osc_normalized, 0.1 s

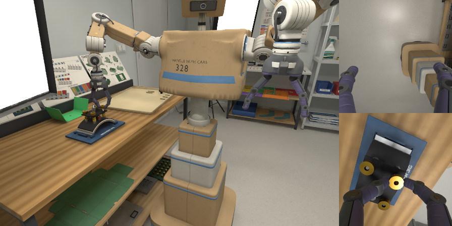R 261 -454 137, 0 0 -100, -34 94 0, 20, tips 0 -17 146, 0 19 146. L 389 332 284, 0 0 -100, 0 -100 0, 126, tips 0 75 146, 0 -74 147. Base. Camera 976 291 485, -83 -41 -38, -43 90 -2

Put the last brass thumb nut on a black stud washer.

[0.000, 0.000, -0.018, 0.000, 0.000, 0.000, 0.92, 0.000, 0.000, 0.000, 0.000, 0.000, 0.000, 0.000, 0.000, 0.000, 0.000, 0.000, 0.000, -1.00, 0.000, 0.000, 0.000, 0.000, 0.000, 0.000, 0.000, 0.000, 0.000]
